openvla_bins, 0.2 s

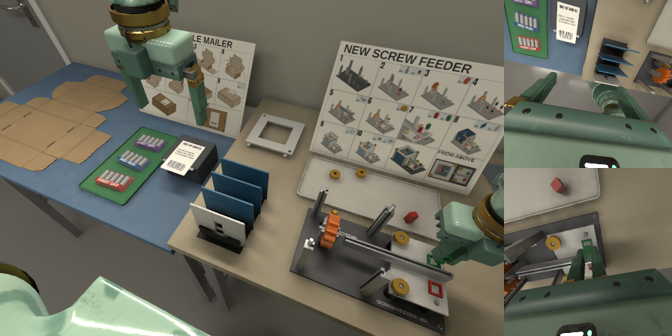R 355 160 447, 0 65 76, 92 29 -24, 13. L -138 -101 412, 0 65 76, 92 30 -25, 110. Base. Camera 1383, 0 -65 -76

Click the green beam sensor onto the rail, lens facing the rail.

128 129 129 128 128 128 0 128 128 128 128 128 128 255 128 128 128
